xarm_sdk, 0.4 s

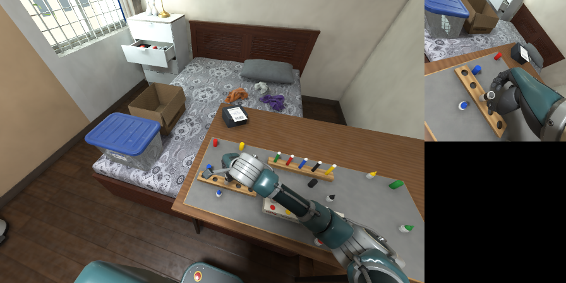R 453 63 883, 0 -1 -100, 90 44 -1, 32, tips 15 23 125, 24 70 125, 6 70 125, -10 40 66, -22 39 59. Base. Camera 128 22 1446, 63 20 -75, 31 -95 0
arm.set_servo_cartesian([453.4, 62.7, 883.0, -179.7, 0.3, 115.8])
arm.set_gripper_position(281)
arm.move_thumb(15.1, 23.5, 124.6)
arm.move_index(24.1, 70.2, 125.4)
arm.move_middle(6.0, 70.2, 124.9)
arm.move_ring(-9.6, 40.2, 65.6)
arm.move_little(-21.6, 39.4, 59.2)
base.move(0.0, 0.0, 0.0)

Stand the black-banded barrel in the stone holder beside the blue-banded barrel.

arm.set_servo_cartesian([453.5, 61.9, 852.3, -179.9, 0.2, 115.7])
arm.set_gripper_position(191)
arm.move_thumb(15.1, 29.5, 124.6)
arm.move_index(24.1, 65.0, 125.4)
arm.move_middle(6.0, 66.2, 124.9)
arm.move_ring(-9.7, 40.2, 65.5)
arm.move_little(-21.4, 39.4, 58.9)
